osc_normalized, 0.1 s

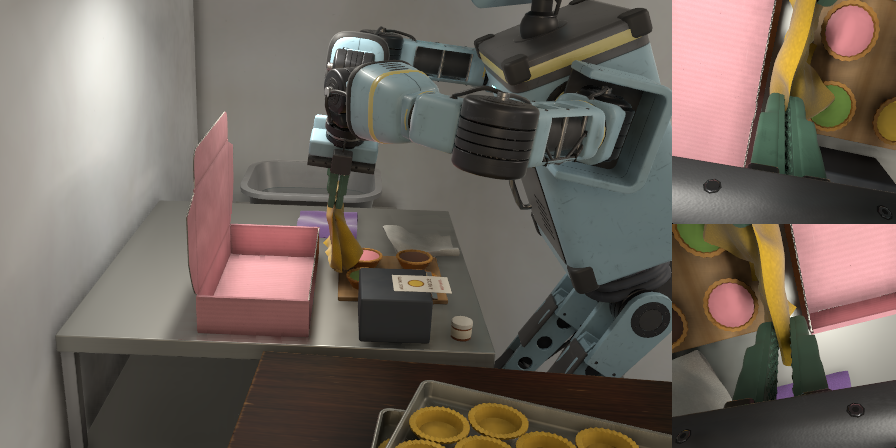R 464 122 163, 11 14 -98, 99 -1 11, 11. L 465 206 163, 10 -24 -96, -99 2 -11, 2. Base. Camera 460 1450 580, 0 -94 -35, -100 -1 3

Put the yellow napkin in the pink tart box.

[0.045, -0.001, -0.010, -0.002, -0.010, 0.000, 0.89, 0.045, 0.000, -0.011, -0.004, -0.012, 0.000, 1.00, 0.000, 0.000, 0.000]
